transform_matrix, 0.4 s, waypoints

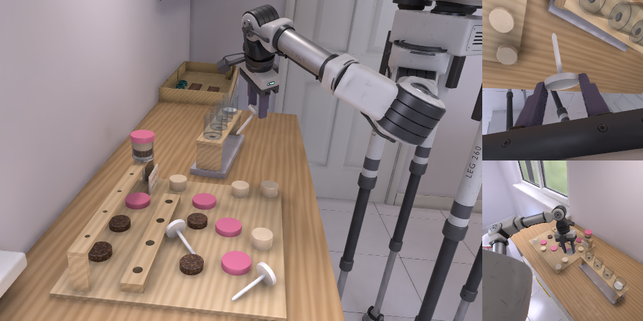R 573 -187 219, -25 -27 -93, -5 -96 28, 43. Base. Camera 1143 601 515, -51 -75 -42, -84 53 7
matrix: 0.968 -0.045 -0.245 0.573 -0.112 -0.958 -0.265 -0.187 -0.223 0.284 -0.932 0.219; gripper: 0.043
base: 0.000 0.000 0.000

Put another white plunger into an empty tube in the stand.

matrix: 0.783 0.147 -0.604 0.548 0.066 -0.986 -0.154 -0.331 -0.618 0.081 -0.782 0.274; gripper: 0.037
